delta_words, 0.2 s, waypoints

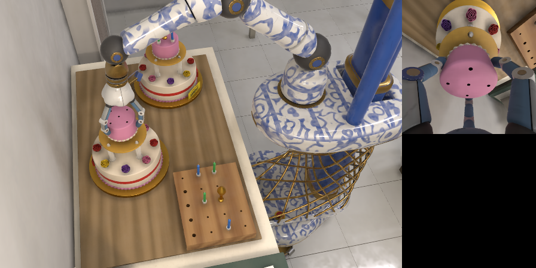R -242 982 809, -8 99 -13, 44 -8 -89, 91, tips 0 -54 147, 46 26 147, -45 26 147. Base. Camera 1217, 0 79 61, 100 0 0

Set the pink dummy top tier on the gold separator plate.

R down 13 close 15t500511500i485492499m514492498 B500500500
